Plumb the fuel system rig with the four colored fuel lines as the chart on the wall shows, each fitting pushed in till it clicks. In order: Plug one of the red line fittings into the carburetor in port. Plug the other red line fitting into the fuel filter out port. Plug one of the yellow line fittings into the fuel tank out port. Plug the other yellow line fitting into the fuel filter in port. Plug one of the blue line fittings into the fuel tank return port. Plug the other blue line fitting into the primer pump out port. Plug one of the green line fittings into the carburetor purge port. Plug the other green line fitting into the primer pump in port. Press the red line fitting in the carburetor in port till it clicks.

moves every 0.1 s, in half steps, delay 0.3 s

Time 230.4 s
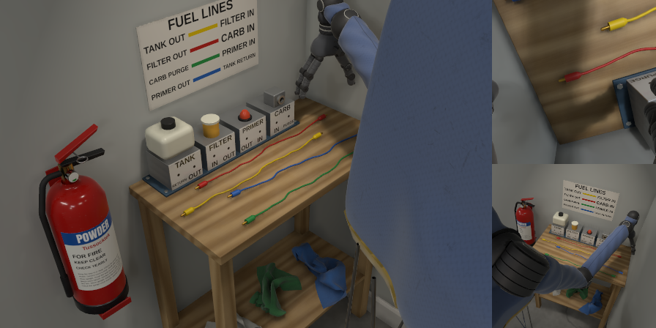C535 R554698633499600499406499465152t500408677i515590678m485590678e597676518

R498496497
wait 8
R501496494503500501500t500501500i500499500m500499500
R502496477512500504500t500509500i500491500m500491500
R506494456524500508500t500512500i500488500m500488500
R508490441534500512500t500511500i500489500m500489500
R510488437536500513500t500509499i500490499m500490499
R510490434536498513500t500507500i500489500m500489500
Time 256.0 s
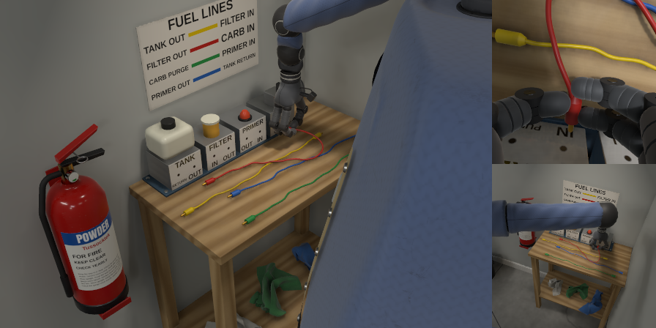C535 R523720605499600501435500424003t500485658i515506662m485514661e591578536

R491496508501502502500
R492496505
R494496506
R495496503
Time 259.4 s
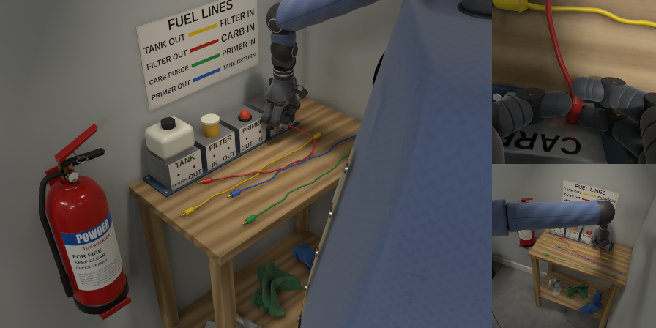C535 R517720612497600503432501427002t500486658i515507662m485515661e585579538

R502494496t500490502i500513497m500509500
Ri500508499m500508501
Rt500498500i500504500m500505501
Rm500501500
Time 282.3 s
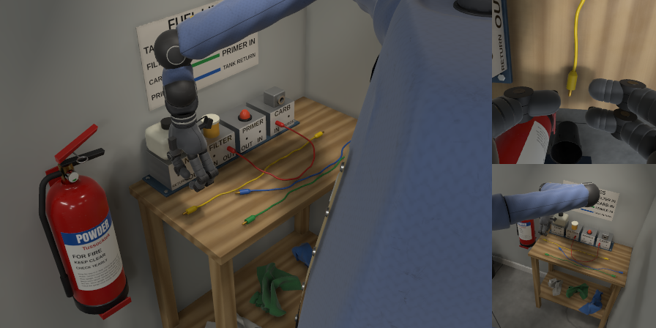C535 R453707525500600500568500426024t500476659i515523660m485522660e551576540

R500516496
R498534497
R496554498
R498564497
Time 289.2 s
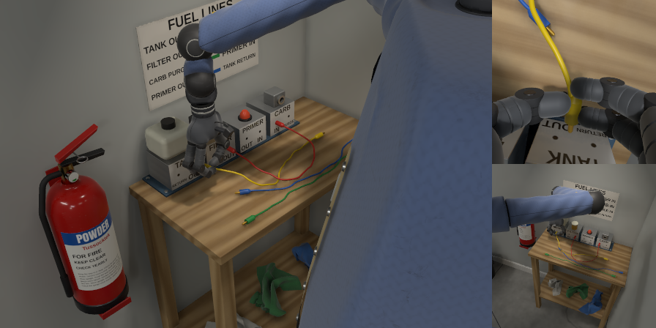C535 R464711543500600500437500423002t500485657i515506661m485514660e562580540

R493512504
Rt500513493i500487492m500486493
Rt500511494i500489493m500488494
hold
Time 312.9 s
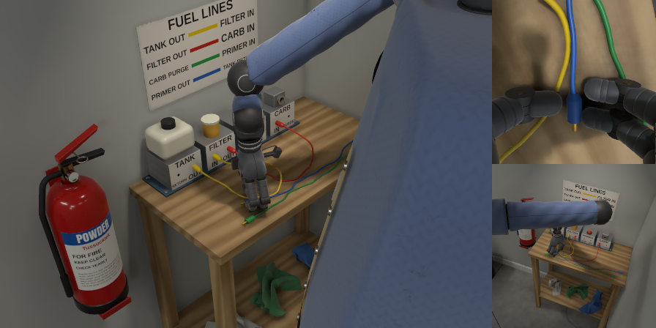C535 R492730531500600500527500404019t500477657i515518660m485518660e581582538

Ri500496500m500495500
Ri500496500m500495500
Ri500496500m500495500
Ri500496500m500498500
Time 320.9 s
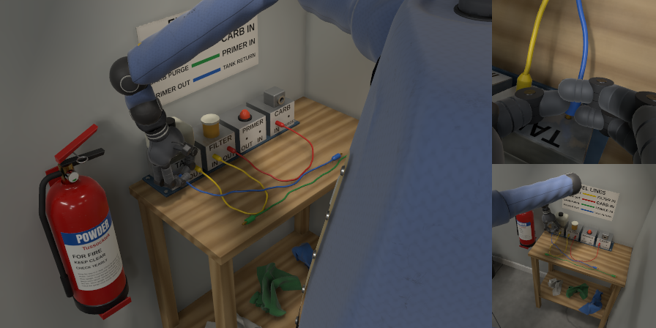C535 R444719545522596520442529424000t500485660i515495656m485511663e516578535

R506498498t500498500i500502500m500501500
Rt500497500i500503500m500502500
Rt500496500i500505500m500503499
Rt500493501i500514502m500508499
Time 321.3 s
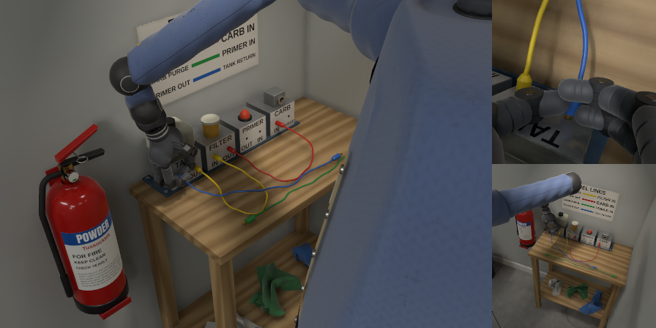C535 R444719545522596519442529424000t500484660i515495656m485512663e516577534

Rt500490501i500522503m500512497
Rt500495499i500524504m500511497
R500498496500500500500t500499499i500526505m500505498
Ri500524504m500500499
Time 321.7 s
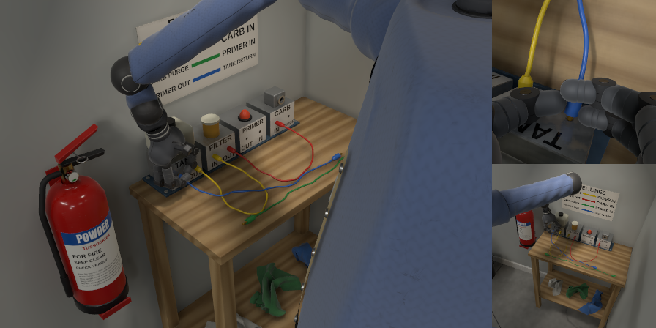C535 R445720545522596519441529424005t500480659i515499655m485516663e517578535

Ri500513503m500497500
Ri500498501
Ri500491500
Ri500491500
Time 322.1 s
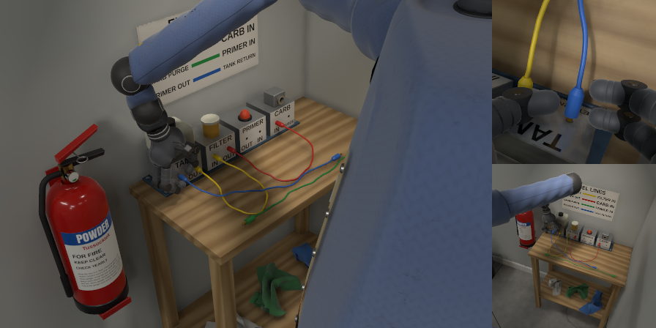C535 R445720545522596519441529424028t500475659i515527659m485525660e517578535

hold
hold
R504500495503506501500
R509502492504510502500
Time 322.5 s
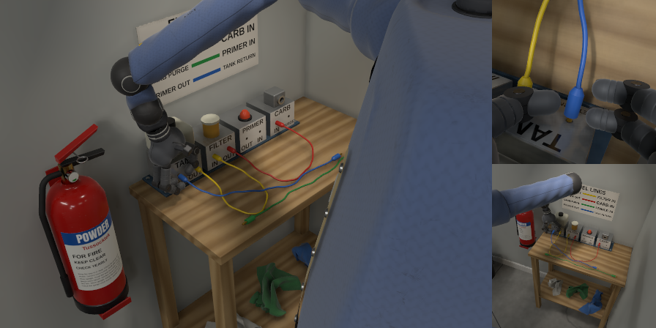C535 R445720545522596519441529424026t500476659i515526660m485523660e517578535

R506500491504508502500
hold
R501496497
hold
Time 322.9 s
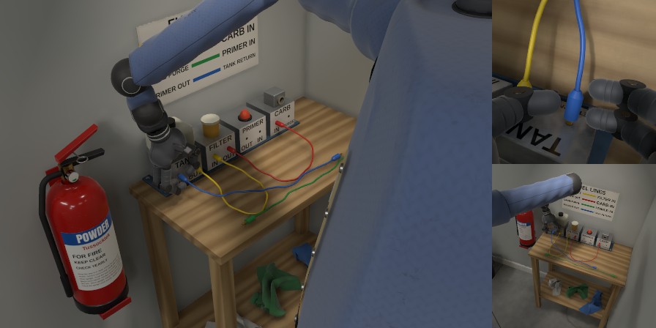C535 R446720544522596520439529427024t500476659i515523660m485523660e517578535

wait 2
Rt500503500i500495500m500495500
hold
Rt500503500i500495500m500495500
Rt500504500i500495500m500495500
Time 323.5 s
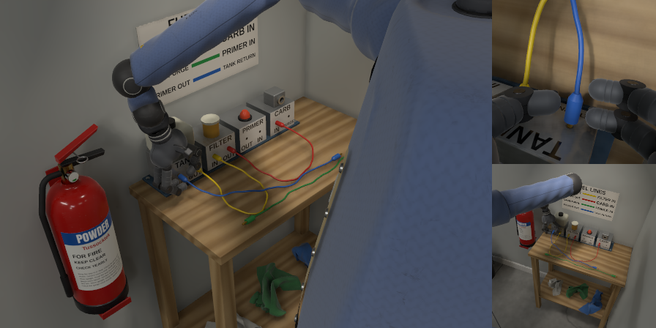C535 R446720544522595520437529428024t500476659i515523660m485523660e518578535

Ri500495500m500495500
Rt500504500i500495500m500495500
Rt500504500i500495500m500499500
Rt500501500i500495500m500501500
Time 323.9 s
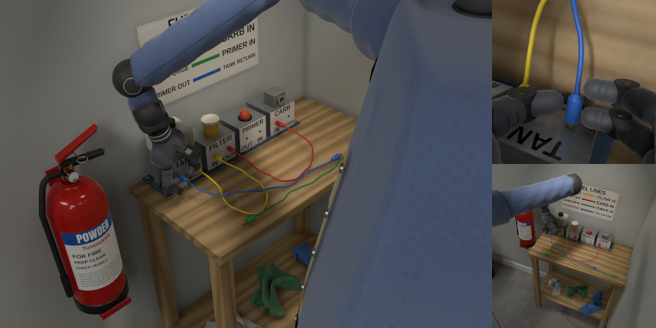C535 R446720544522596520437529428016t500479659i515517660m485517660e518578535

Rt500499499i500495500
Ri500494500
Ri500494499
Rt500502499i500499499m500499499
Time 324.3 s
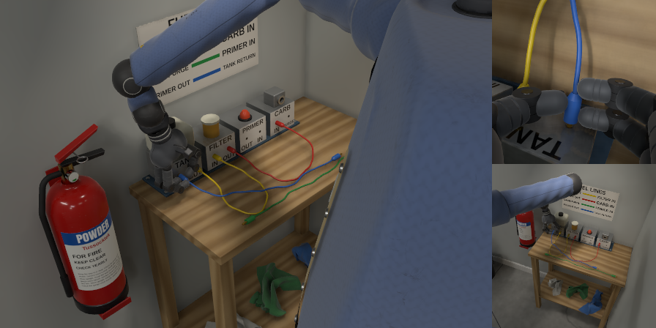C535 R446720544522595520437529428009t500483660i515512660m485515661e517578535

Rt500508497i500496497m500495498
Rt500511495i500494495m500492496
Ri500493496
Rt500510494i500491495m500492496
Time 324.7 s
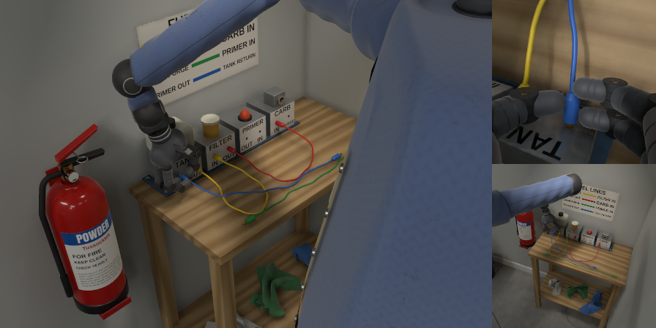C535 R446720544522596520437529428009t500481659i515508661m485516660e517578535

Rt500512494i500490495m500491496
Rt500512493i500489494m500490495
Rt500512493
Rt500512493
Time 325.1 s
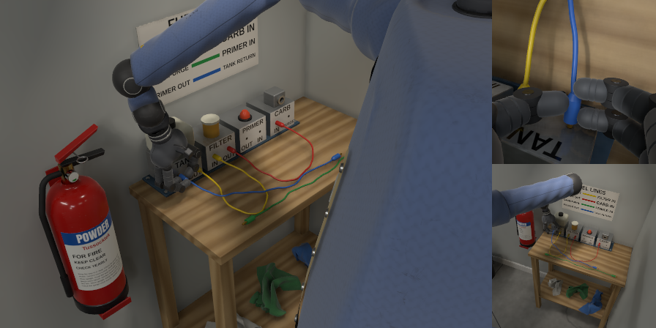C535 R446720544522596520437529428005t500484658i515509660m485514659e518578535

hold
hold
hold
hold
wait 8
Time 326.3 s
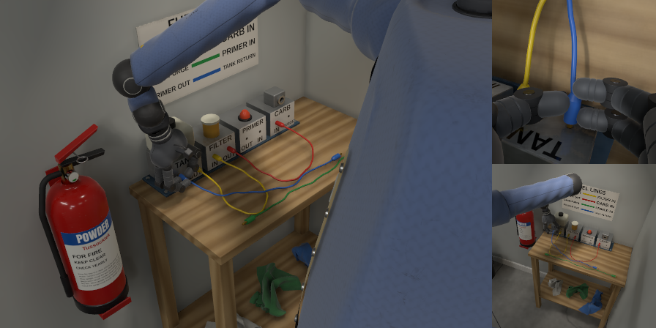C535 R446720544522596520437529428004t500484658i515508660m485514659e518578535

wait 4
R499496498
R497496499
R492494503t500513493i500489494m500489495
R490496506t500515492i500487493m500488494
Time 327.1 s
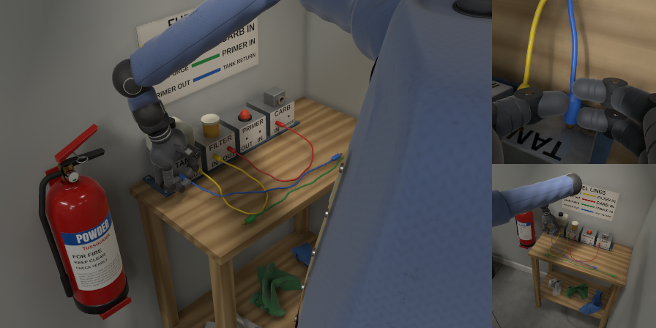C535 R446721544522596520437529428004t500484658i515508660m485513659e518578535

R486496511t500517490i500486492m500486493
R484494515t500517489i500485491m500485492
R482494516t500517489
R482494516i500484491
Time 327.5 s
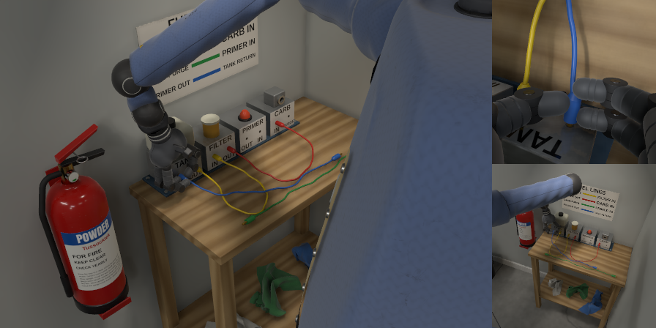C535 R446720544522595520437530428004t500485658i515508660m485513660e517579535

hold
R488494510
R491494508
R493496504
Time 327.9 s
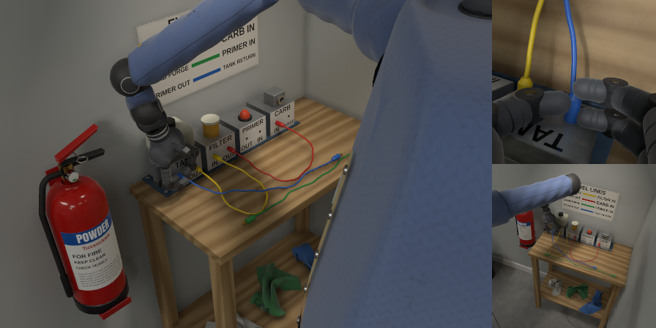C535 R445720545522595520438530428003t500485658i515508660m485513660e516579534

R497496499
R500496496
hold
hold
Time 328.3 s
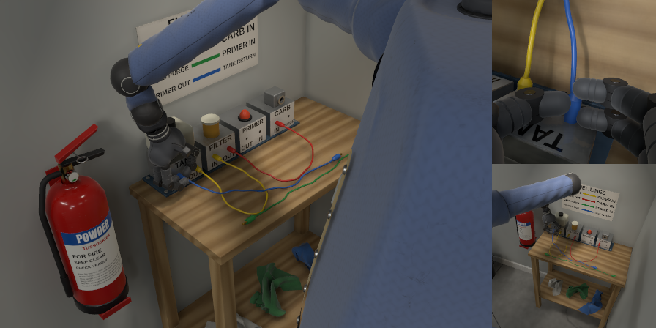C535 R445720545522595520438530428003t500485658i515508660m485513660e516579534

hold
hold
R501496497t500517489
Rt500514491i500489493m500488493
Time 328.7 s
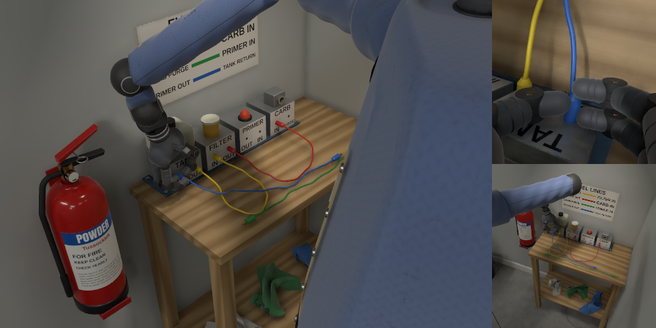C535 R445720545522596520437529428003t500485658i515508660m485513660e517579535

R502496496t500503497i500501497m500498497
Rt500493501i500512499m500507499
Rt500491502i500513500m500509500
Rt500490502i500514501m500510501
Rt500494500i500507501m500508501
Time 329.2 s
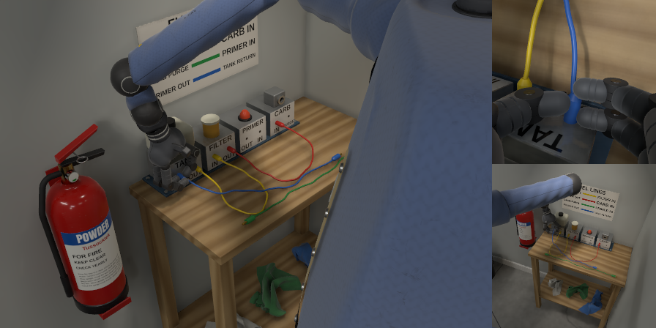C535 R445720545522596520437529428005t500484658i515510660m485514660e517579535

Rt500499499m500503500
R500496496m500499500
R500486493m500498500
R500472488
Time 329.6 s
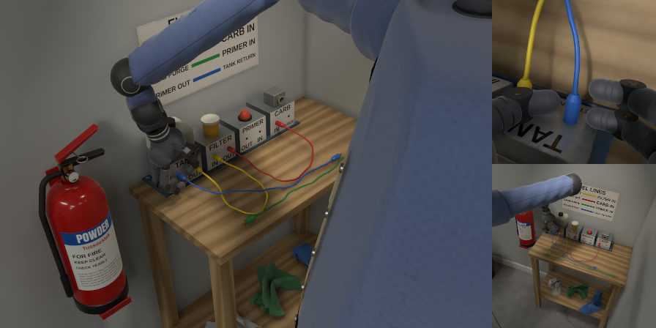C535 R445720545522596520437529428026t500475660i515523660m485523660e517579535

R500464486501504502500
R504460483501508502500
R510454482501512502500e509482504
R518450484499518503500e520478506
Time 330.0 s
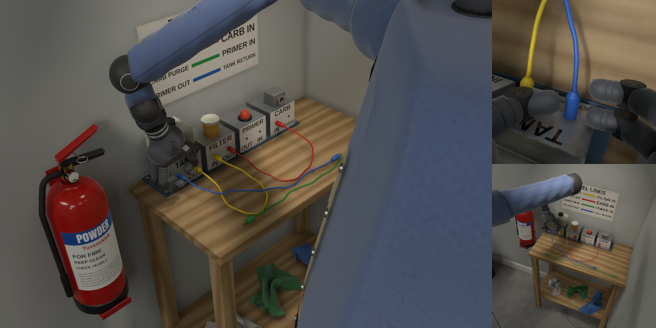C535 R445717544522596520437529428024t500476659i515523660m485523660e518578535

R539458494500522504500
R562472508500526504500
R586486519500530507500
R602494530498536508500
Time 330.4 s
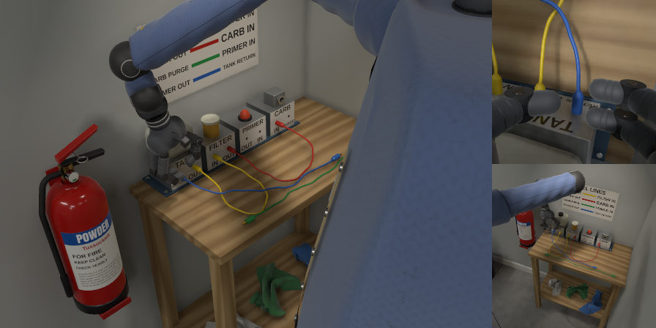C535 R447708541521596518429528435024t500476659i515523660m485523660e522573536

R615500536499540510500
R619500538501542509500
R621498537501544509500e628502500
R618498537499544510500
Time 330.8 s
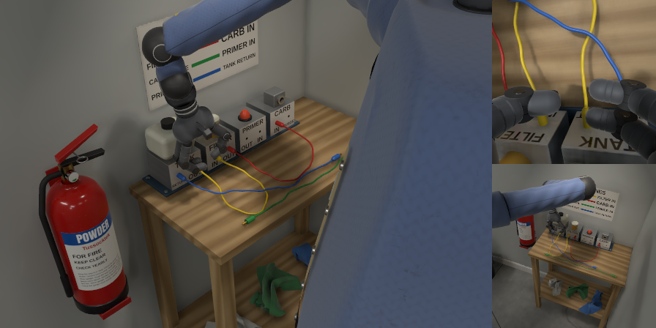C535 R466706546520597513415524453024t500476659i515523660m485523660e541572540

R621498537499544510500
R621498537499542510500
R623498538501544509500
R621498537501544509500
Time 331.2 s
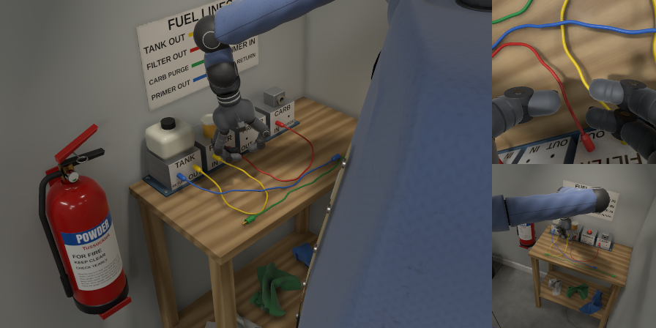C535 R491707555516598507403517483024t500476659i515523660m485523660e570573540

R618500537499542510500
R621500537499542510500
R618498537501542509500e605506453
R617498535501542509500e597510455
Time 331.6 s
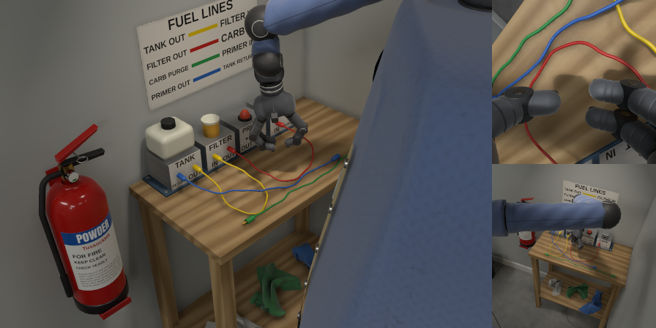C535 R516707564511599503402510514024t500476659i515523660m485523660e597574535

R603498532501538509500e580508459
R591498528500532507500e563504465
R568498521502524506500e545506474
R548498512502518503500
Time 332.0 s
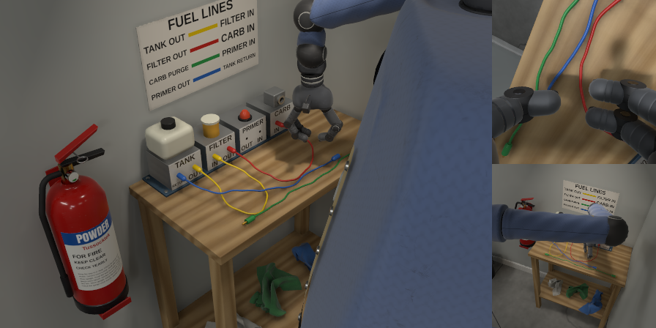C535 R540707573504600500410504543024t500476659i515523660m485523660e621575526

R527498505501510502500
hold
hold
hold
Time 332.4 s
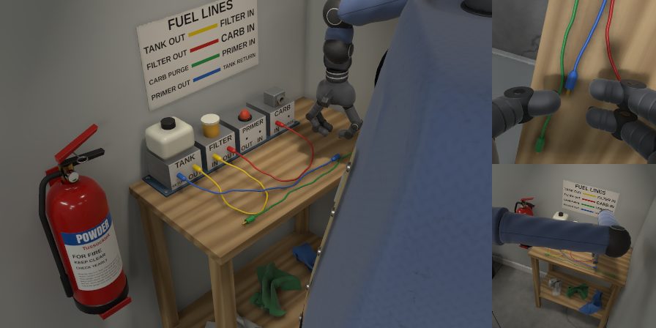C535 R553707577500600500418500558024t500476659i515523660m485523660e633576519

R485490495502494503500t500491500i500508500m500509500
R470482493504490507500t500486504i500517508m500517508
R451476490507484512500t500482513i500523518m500524518
R440472488507480515500t500481517i500519516m500519516
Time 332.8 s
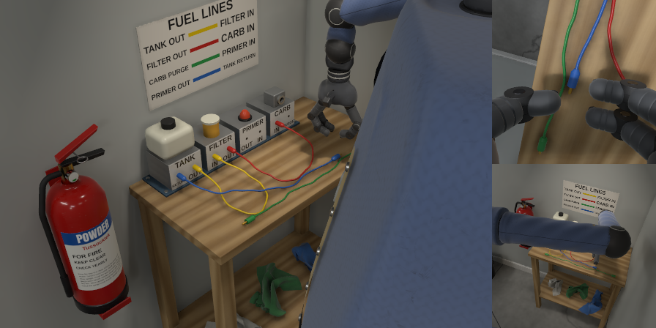C535 R554708577500600500418500558025t500476659i515523660m485523660e633576518

R432470486508478516500i500511509m500511509e503504498
R436470488508478516500i500504503m500504503e505506497
R447476491507482515500e507508493
R461482491505488511500
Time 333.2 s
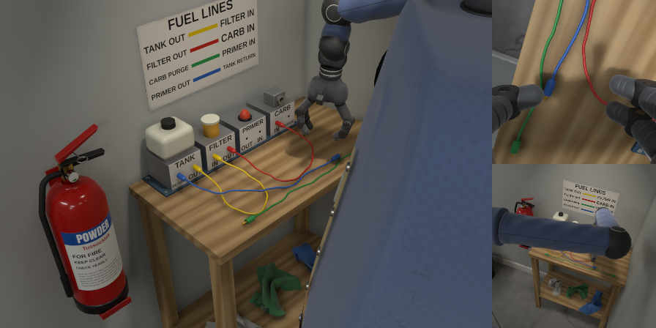C535 R542703576492600504412491547071t500454673i515547677m485547677e634575518

R475488494504494507500t500499499
hold
hold
hold
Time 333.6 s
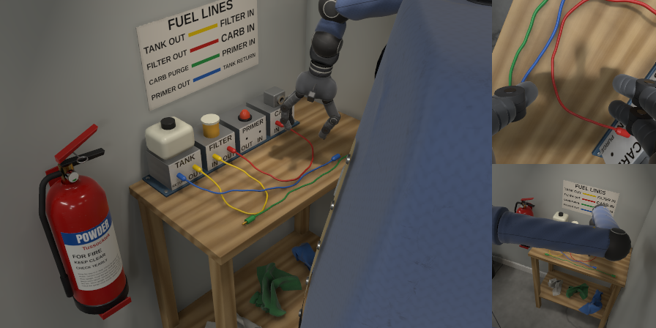C535 R532699574482598507409481536077t500450677i515550678m485550678e636576517

R511506498497504499500t500504498i500496498m500496498e500516500
R521514499498508497500t500510491i500488487m500488487
R526520500498510497500t500512486i500488486m500488486
R524518501498510497500t500512485i500488485m500488485
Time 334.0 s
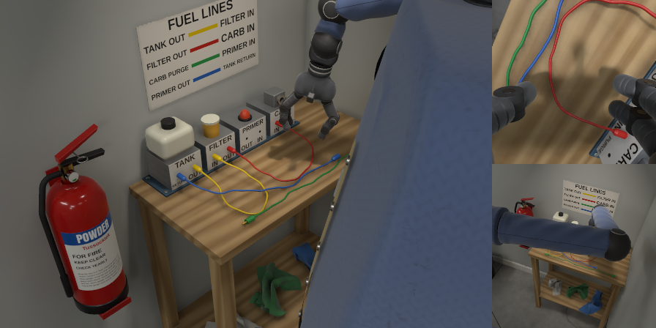C535 R532699574482598507409481536078t500449676i515550678m485550678e636577517

R526520500497510495500t500510490i500490492m500490492
R524518501497508495500i500490496m500490496
R524518501497510495500i500491498m500491498
R526520500498510497500t500502500i500494499m500494499
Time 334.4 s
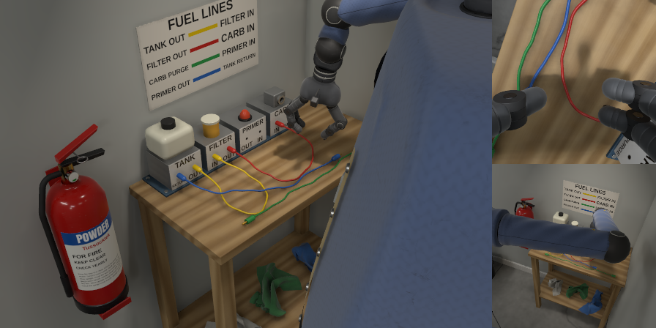C535 R537704575485599506411484543048t500463662i515534663m485534663e636579516

R526520500498510497500t500503500i500495499m500495499
R526520500497510495500t500505500i500497500m500497500
R524518501497510495500t500504500i500499500m500499500
R524520501498510494500t500507497i500497498m500497498
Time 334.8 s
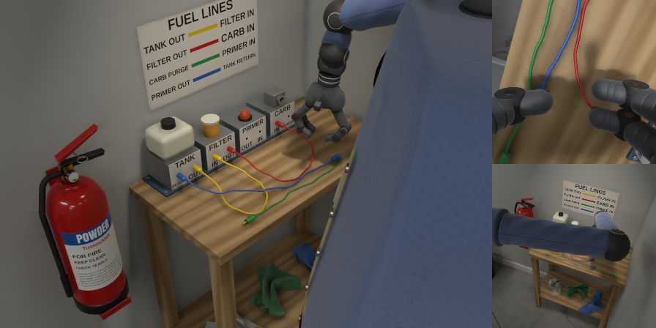C535 R542709576489599505414488549034t500469658i515525660m485525660e635578517

R523520499500510496500t500500499i500499500m500499500
R523518499498510497500t500504498i500495498m500495498e490506506
R526520500497510495500t500500502i500501501m500501501
R524520501497510495500t500502500i500499500m500499500
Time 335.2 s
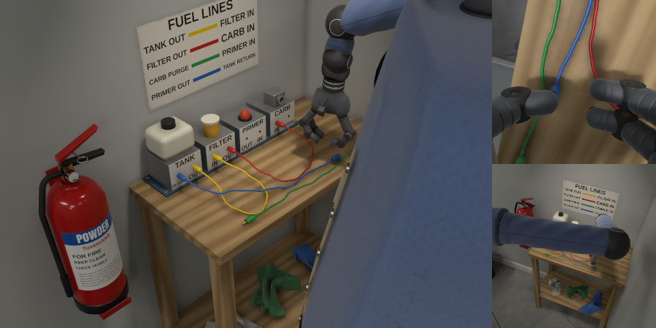C535 R547714577493600504417492555024t500475657i515522659m485522659e634578518

R519522500498510497500t500500501i500503501m500502501
R516526499498510497500t500500501
R511528498497510495500
R503528498498510497500
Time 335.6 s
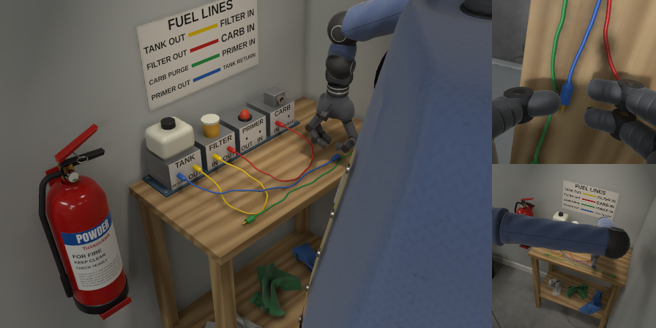C535 R551718577496600502421495561022t500476658i515521659m485521659e632578519

R501528497501506497500e461490525
R502528496e461486525
R502524496500500500500
R502518496
